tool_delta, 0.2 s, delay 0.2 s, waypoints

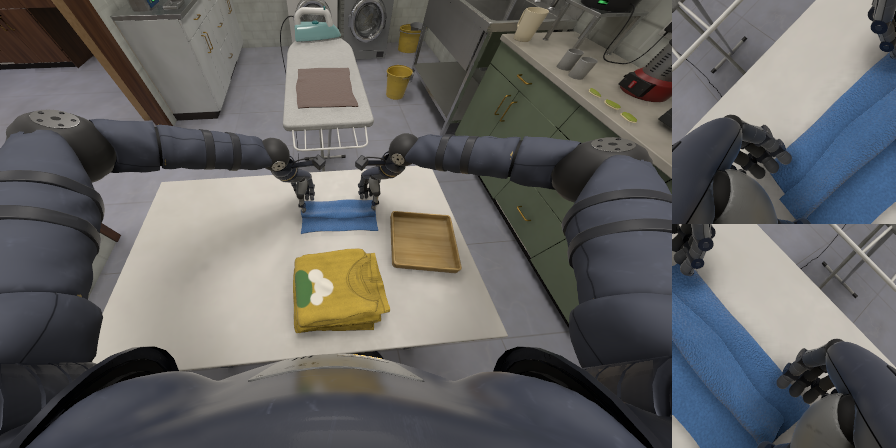R 104 560 450, -3 94 -34, -36 30 88, 52, tips 15 14 125, 21 80 125, 4 80 125, -13 81 122, -27 83 109. L -92 560 442, 8 94 -33, -20 -31 -93, 53, tips 15 -13 125, 21 -81 126, 4 -81 126, -12 -81 122, -28 -83 110. Base. Head 0 57. Camera 623, 0 84 54, 100 0 0

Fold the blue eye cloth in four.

R499506499511503500503t501499500i500502500r500502500l500502500 L500496497490503500502t500500500i500500500m500500500r500500500l500500500 B500500501 E499500
